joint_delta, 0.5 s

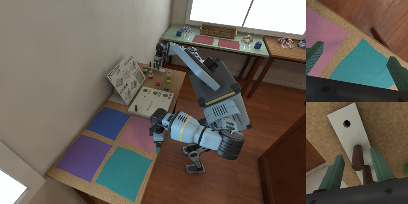R joints 132 91 -92 86 -90 97 -147, 408 -638 861, -1 0 -100, 61 79 0, 46. L joints 1 126 40 105 119 -84 35, 483 353 973, 0 0 -100, 0 100 0, 110. Torso joints 300. Base. Camera 546 836 1749, -5 -72 -69, -100 4 3

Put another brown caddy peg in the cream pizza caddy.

R489502495503501483501500 B500500500
